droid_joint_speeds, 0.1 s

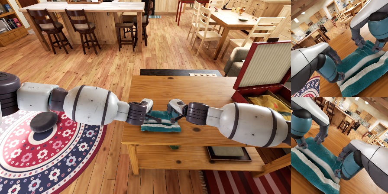R joints 79 57 -85 121 19 -57 72, 652 -161 837, 15 5 -99, 97 18 16, 34, tips 22 31 153, 30 85 155, 6 85 154. L joints 101 34 -111 117 19 -66 96, 655 -16 838, 16 -5 -99, -97 19 -16, 34, tips 21 -31 153, 30 -85 155, 6 -85 155. Torso joints 483. Base. Head 0 45. Camera 196 0 1449, 71 0 -71, 0 -100 0

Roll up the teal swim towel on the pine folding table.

[0.01, 0.00, 0.00, -0.02, 0.05, 0.02, -0.03, 0.71, 0.000, 0.000, 0.000, 0.000, 0.000, 0.000, 0.000, 0.000, 0.000, -0.01, -0.01, 0.00, -0.02, 0.00, 0.01, 0.00, 0.71, 0.000, 0.000, 0.000, 0.000, 0.000, 0.000, 0.000, 0.000, 0.000, 0.000, 0.000, 0.000, 0.00, 0.00, 0.00]
